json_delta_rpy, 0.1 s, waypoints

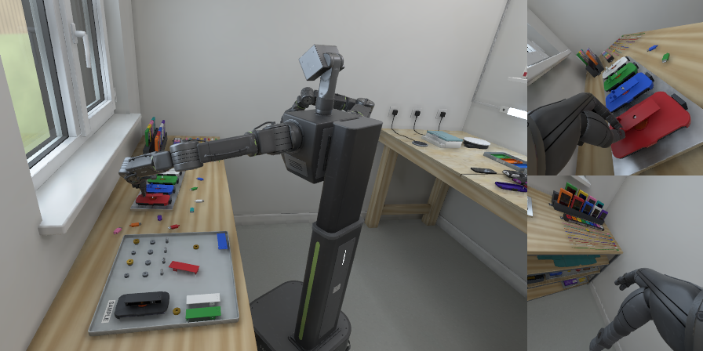R 481 -266 1083, 0 -1 -100, 100 0 0, 81, tips 13 -11 103, 20 90 104, 5 89 105, -8 34 55, -18 33 50. L 521 525 863, 4 -9 -99, -89 46 -8, 0, tips 13 -34 104, 14 -45 106, 5 -38 53, -9 -36 47, -18 -35 42. Base. Camera -668 929 1525, 67 -61 -42, -64 -76 8

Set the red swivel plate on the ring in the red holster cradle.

{"right": {"position": {"x": -0.3, "y": -0.5, "z": 0.0}, "rotation": {"roll": 0.0, "pitch": -0.2, "yaw": 0.5}, "grip": 0.99, "thumb": {"thumb_x": 0.0, "thumb_y": 0.0, "thumb_z": 0.2}, "middle": {"middle_x": 0.0, "middle_y": 0.2, "middle_z": 0.0}, "ring": {"ring_x": 0.0, "ring_y": 0.3, "ring_z": -0.6}, "little": {"little_x": 0.1, "little_y": 0.1, "little_z": -0.6}}, "left": {"position": {"x": -1.0, "y": -0.3, "z": -2.8}, "rotation": {"roll": 0.2, "pitch": 0.4, "yaw": 0.2}, "thumb": {"thumb_x": 2.2, "thumb_y": -10.3, "thumb_z": -3.9}, "index": {"index_x": 1.6, "index_y": 10.3, "index_z": -4.5}, "middle": {"middle_x": 0.0, "middle_y": 0.0, "middle_z": -0.1}, "ring": {"ring_x": 0.8, "ring_y": 0.7, "ring_z": 0.6}, "little": {"little_x": 0.6, "little_y": 1.0, "little_z": 0.8}}, "base": {"forward": 0.0, "left": -0.1, "turn_left": 0.0}}
